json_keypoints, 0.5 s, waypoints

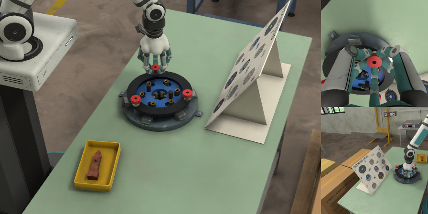R 445 236 888, 0 0 -100, 100 0 0, 28, tips 0 -22 145, 20 -7 145, 13 17 145, -13 18 145, -21 -7 145. Base. Camera 963 -1196 2108, -24 69 -68, 95 31 -2
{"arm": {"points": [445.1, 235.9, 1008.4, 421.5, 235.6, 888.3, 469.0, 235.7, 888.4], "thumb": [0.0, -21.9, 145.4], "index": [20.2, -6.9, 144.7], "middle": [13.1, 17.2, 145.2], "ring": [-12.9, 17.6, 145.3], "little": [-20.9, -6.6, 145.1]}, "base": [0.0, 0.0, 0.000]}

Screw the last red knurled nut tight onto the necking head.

{"arm": {"points": [443.9, 235.2, 1009.1, 436.5, 249.7, 889.0, 452.9, 221.1, 889.1], "thumb": [0.0, -8.8, 138.2], "index": [5.1, -1.8, 135.7], "middle": [0.1, 3.2, 134.2], "ring": [-1.3, 2.6, 134.9], "little": [-3.0, -3.5, 134.2]}, "base": [-0.1, 0.1, 0.000]}
